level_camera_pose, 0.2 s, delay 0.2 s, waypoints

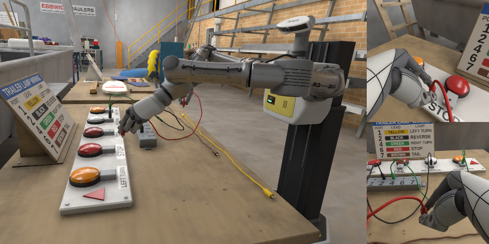R 14 253 1195, -2 81 -58, -100 0 3, 3, tips 16 36 135, 17 61 136, 7 49 68, -11 46 60. L -176 260 749, -54 81 24, 41 0 91, 1, tips 16 -38 135, 22 -61 136, 7 -49 68, -11 -47 60. Base. Camera 370, 1 29 96, 100 -5 0
R503563549498581442400500503003t500500500i500500500m500500500r500500500 L456565437446581524541500591001t500500500i500500500m500500500r500500500 B500500500

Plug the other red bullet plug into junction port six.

R504563548498581441400500503000t501511497i501489496 L455565438445580524541501591000t505489497i497511495m500501501r500501500 B500501500
